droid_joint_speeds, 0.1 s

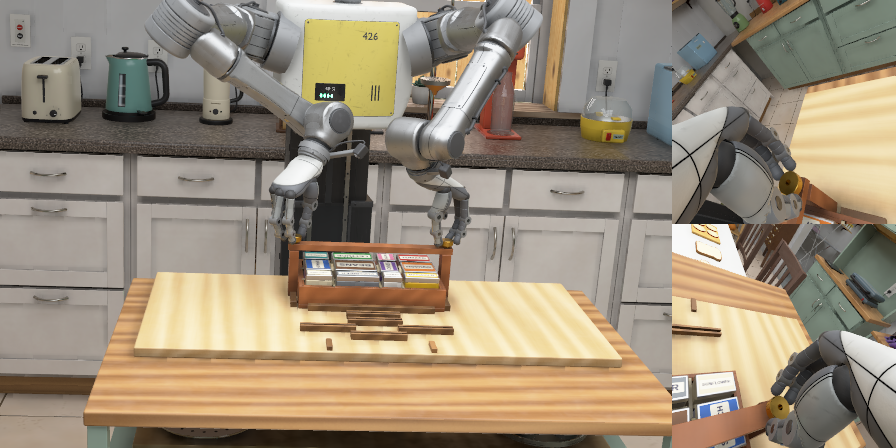R joints 92 48 -113 133 56 -91 160, 536 -176 141, 0 0 -100, 65 -76 0, 24, tips 15 29 134, 27 69 136, 7 69 135, -11 46 60. L joints 103 25 -126 74 -58 85 -7, 569 117 141, 0 0 -100, 54 -84 0, 24, tips 15 -30 134, 26 -71 135, 7 -69 135, -11 -47 60. Torso joints 829. Base. Camera 2474 -485 715, -94 19 -27, 18 98 5

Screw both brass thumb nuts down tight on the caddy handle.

[0.00, 0.02, -0.02, 0.02, -0.04, 0.01, -0.03, 0.72, 0.000, 0.000, 0.000, 0.000, 0.012, 0.000, 0.000, 0.000, 0.000, 0.000, -0.003, 0.014, 0.00, 0.00, -0.01, 0.00, 0.02, -0.01, 0.08, 0.75, 0.000, 0.000, 0.000, 0.000, 0.000, 0.000, 0.000, 0.000, 0.000, 0.000, 0.003, 0.012, 0.000, 0.000, 0.000, 0.00]
